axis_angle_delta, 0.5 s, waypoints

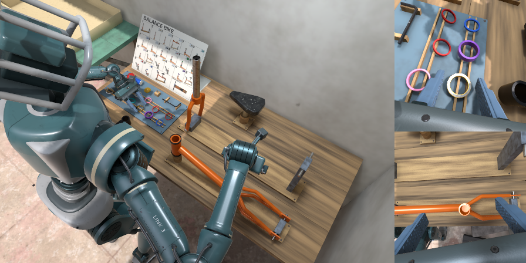R 326 -439 307, 41 7 -91, 18 -98 0, 110. L 426 193 35, -1 -69 -72, -100 0 1, 52. Base. Camera -114 -582 1106, 45 35 -82, 61 -79 0

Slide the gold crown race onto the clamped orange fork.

left position: 0.0 0.0 -0.2; gripper: 3.4
base: 0.0 0.0 0.0
